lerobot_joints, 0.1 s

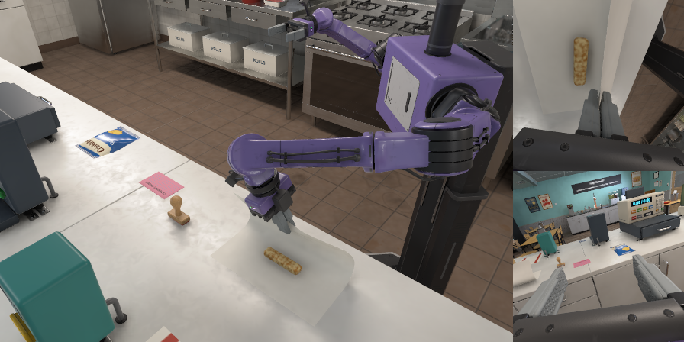R joints 138 132 70 125 110 59 -56, 424 -428 1187, 85 52 -7, 52 -85 -3, 94. L joints 119 52 52 78 76 123 -73, 498 372 1002, -37 -4 -93, -70 -65 30, 6. Torso joints 753. Camera 592 1000 1595, -4 -82 -58, -100 6 -2
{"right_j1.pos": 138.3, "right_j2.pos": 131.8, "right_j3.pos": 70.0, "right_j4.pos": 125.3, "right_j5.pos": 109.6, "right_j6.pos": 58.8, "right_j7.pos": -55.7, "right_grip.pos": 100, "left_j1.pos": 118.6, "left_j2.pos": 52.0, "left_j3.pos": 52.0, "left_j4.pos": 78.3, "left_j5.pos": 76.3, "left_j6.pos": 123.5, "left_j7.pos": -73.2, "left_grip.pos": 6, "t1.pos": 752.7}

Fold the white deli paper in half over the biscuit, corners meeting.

{"right_j1.pos": 138.3, "right_j2.pos": 131.9, "right_j3.pos": 70.0, "right_j4.pos": 125.3, "right_j5.pos": 109.7, "right_j6.pos": 58.9, "right_j7.pos": -55.8, "right_grip.pos": 100, "left_j1.pos": 110.6, "left_j2.pos": 47.8, "left_j3.pos": 52.2, "left_j4.pos": 64.7, "left_j5.pos": 79.9, "left_j6.pos": 120.5, "left_j7.pos": -80.8, "left_grip.pos": 4, "t1.pos": 752.7}
